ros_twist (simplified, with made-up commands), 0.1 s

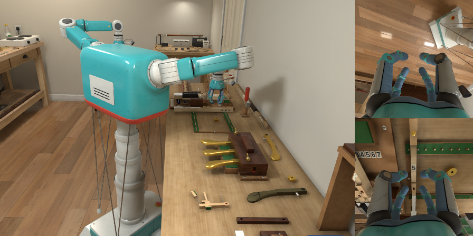R 451 -233 924, -1 0 -100, -100 2 1, 38, tips 0 -26 123, 26 0 123, 0 25 123, -26 0 123. L 300 442 1069, 1 0 -100, 29 -96 0, 35, tips 0 25 123, 25 0 123, 0 -24 123, -24 0 123. Base. Camera -756 -1050 1460, 67 62 -41, 68 -73 2

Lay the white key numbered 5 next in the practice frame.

right_twist: {linear: {x: 0.009, y: -0.010, z: -0.073}, angular: {x: 0.00, y: 0.00, z: 0.00}}
right_gripper: {position: 0.050}
right_thumb: {thumb_x: 0.000, thumb_y: 0.000, thumb_z: 0.000}
right_index: {index_x: 0.000, index_y: 0.000, index_z: 0.000}
right_middle: {middle_x: 0.000, middle_y: 0.000, middle_z: 0.000}
right_ring: {ring_x: 0.000, ring_y: 0.000, ring_z: 0.000}
left_twist: {linear: {x: 0.000, y: 0.000, z: 0.000}, angular: {x: 0.00, y: 0.00, z: 0.00}}
left_gripper: {position: 0.036}
left_thumb: {thumb_x: 0.000, thumb_y: 0.000, thumb_z: 0.000}
left_index: {index_x: 0.000, index_y: 0.000, index_z: 0.000}
left_middle: {middle_x: 0.000, middle_y: 0.000, middle_z: 0.000}
left_ring: {ring_x: 0.000, ring_y: 0.000, ring_z: 0.000}
cmd_vel: {linear: {x: 0.000, y: 0.000}, angular: {z: 0.00}}
